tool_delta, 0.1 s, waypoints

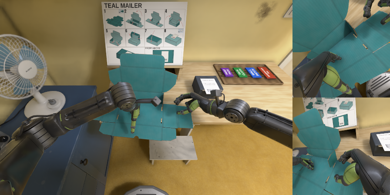R 147 484 367, -78 63 0, 4 6 100, 45, tips 15 17 124, 24 77 125, 6 77 125, -10 40 66, -22 39 59. L -51 515 314, -3 96 -29, -9 -29 -95, 96, tips 15 12 123, 21 -102 126, 4 -116 123, -13 -107 121, -28 -105 102. Base. Head 0 49. Camera 1410, 0 75 66, 100 0 0

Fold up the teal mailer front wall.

R490429483500517503500t500500500i500501499m500500500r500500498l500500500 L498504507492500500500t500500500i500495498m500501502r500501500l500500500 B500500500 E503499
